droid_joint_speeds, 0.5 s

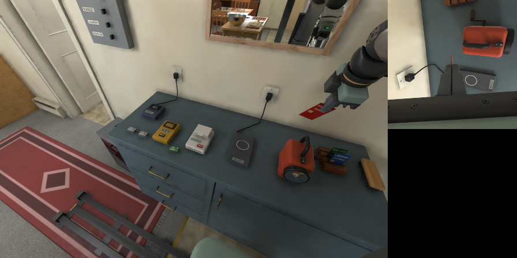R joints 10 3 8 93 -1 64 -98, 535 -25 1128, 34 -2 -94, -94 -10 -33, 0. Torso joints 409. Base. Head 25 45. Camera 6 184 1423, 64 30 -71, 42 -91 0

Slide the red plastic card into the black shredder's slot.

[0.00, 0.00, 0.00, 0.00, 0.00, 0.00, 0.00, 1.00, 0.000, -0.002, 0.254, -0.008, 0.00, 0.00]
